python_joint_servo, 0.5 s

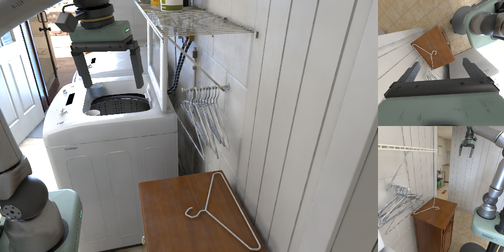R joints 19 -12 1 77 4 110 98, 321 -75 1431, 10 4 -99, -91 42 -8, 110. Torso joints 539. Camera 345 -668 1643, 21 85 -49, 97 -23 0
arm.servo_j([0.338, -0.206, 0.017, 1.349, 0.077, 1.913, 1.708])
arm.gripper.move(0.110)
torso.move(0.539)

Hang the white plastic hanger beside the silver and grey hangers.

arm.servo_j([0.309, -0.273, 0.015, 1.527, 0.086, 1.720, 1.582])
arm.gripper.move(0.033)
